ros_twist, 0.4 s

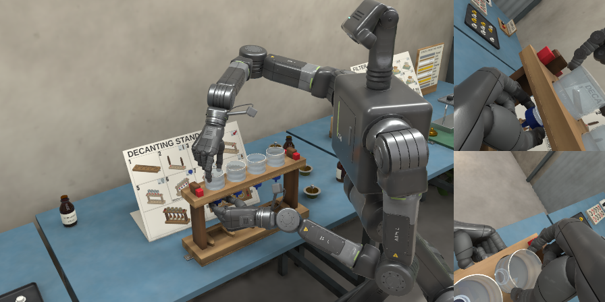R 441 -23 257, 0 0 -100, 47 88 0, 32, tips 15 14 124, 16 77 126, 7 44 64, -10 41 57, -22 41 52. L 436 -16 165, 55 -84 -1, -84 -55 1, 14, tips 16 -26 124, 17 -65 126, 7 -45 63, -10 -43 56, -22 -42 51. Base. Camera 443 1126 910, -3 -89 -45, -100 6 -4

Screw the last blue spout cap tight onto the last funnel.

right_twist: {linear: {x: 0.000, y: 0.000, z: 0.001}, angular: {x: -0.01, y: 0.00, z: -1.54}}
right_gripper: {position: 0.017}
right_thumb: {thumb_x: 0.000, thumb_y: 0.000, thumb_z: 0.000}
right_index: {index_x: 0.000, index_y: 0.000, index_z: 0.000}
right_middle: {middle_x: 0.000, middle_y: 0.001, middle_z: -0.004}
right_ring: {ring_x: 0.000, ring_y: 0.002, ring_z: -0.002}
right_little: {little_x: 0.000, little_y: 0.000, little_z: 0.000}
left_twist: {linear: {x: 0.000, y: 0.000, z: 0.002}, angular: {x: 0.00, y: 0.00, z: 0.00}}
left_gripper: {position: 0.000}
left_thumb: {thumb_x: 0.000, thumb_y: 0.000, thumb_z: 0.000}
left_index: {index_x: 0.000, index_y: 0.000, index_z: 0.000}
left_middle: {middle_x: 0.000, middle_y: 0.000, middle_z: 0.000}
left_ring: {ring_x: 0.000, ring_y: 0.000, ring_z: 0.000}
left_little: {little_x: 0.000, little_y: 0.000, little_z: 0.000}
cmd_vel: {linear: {x: 0.000, y: 0.000}, angular: {z: 0.000}}
